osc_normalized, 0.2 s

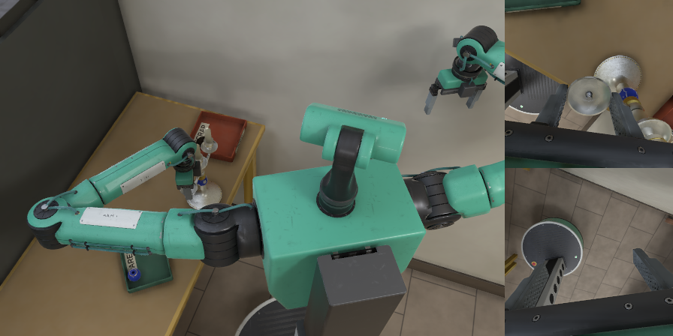R 354 -415 1231, 0 0 -100, 0 -100 0, 110. L 397 314 972, 1 0 -100, 99 -12 1, 54. Base. Camera -460 257 2207, 58 -9 -81, -17 -98 -1

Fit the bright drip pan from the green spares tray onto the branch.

[0.000, 0.000, 0.000, 0.000, 0.000, 0.000, -1.00, -0.006, 0.002, -0.008, 0.000, 0.000, 0.000, 0.10, 0.000, 0.000, 0.000]
